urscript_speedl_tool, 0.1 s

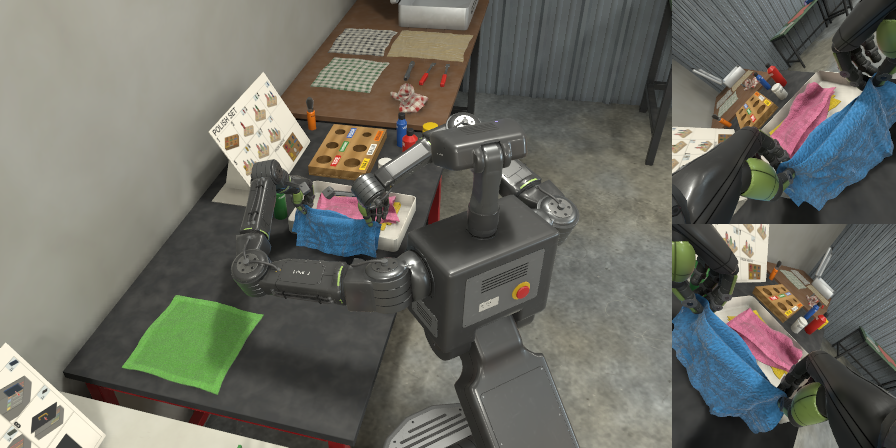R 22 1089 1402, 1 100 6, 12 -6 99, 2, tips 9 42 122, 18 58 125, 4 61 126, -13 55 122, -27 55 109. L -158 1087 1469, 2 100 6, -54 6 -84, 0, tips 20 -44 122, 22 -61 126, 4 -57 124, -13 -54 122, -28 -56 109. Base. Camera 1206, -4 61 79, 100 6 0

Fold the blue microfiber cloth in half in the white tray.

speedl(in_tool([0.003, 0.032, 0.014, 0.03, 0.00, 0.00]), a=5) # right
rq_move(255) # right
set_thumb([0.000, 0.000, 0.000]) # right
set_index([0.000, 0.000, 0.000]) # right
set_middle([0.000, 0.000, 0.000]) # right
set_ring([0.000, 0.000, 0.000]) # right
set_little([0.000, 0.000, 0.000]) # right
speedl(in_tool([-0.017, -0.027, 0.016, -0.03, 0.02, 0.00]), a=5) # left
rq_move(255) # left
set_thumb([0.000, 0.000, 0.000]) # left
set_index([0.000, 0.000, 0.000]) # left
set_middle([0.000, 0.000, 0.000]) # left
set_ring([0.000, 0.000, 0.000]) # left
set_little([0.000, 0.000, 0.000]) # left
set_base([0.131, -0.136, -0.01])
